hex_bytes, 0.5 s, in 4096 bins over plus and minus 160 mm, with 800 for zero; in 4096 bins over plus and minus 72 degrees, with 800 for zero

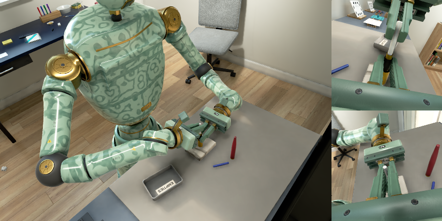R 49 607 549, 66 42 62, 68 0 -73, 6. L 52 667 553, -67 16 -72, -73 -1 68, 13. Base. Camera 741, -8 68 73, 99 11 0

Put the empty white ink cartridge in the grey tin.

8F37FE78D800800800FF5800800800800800800EE5800800800
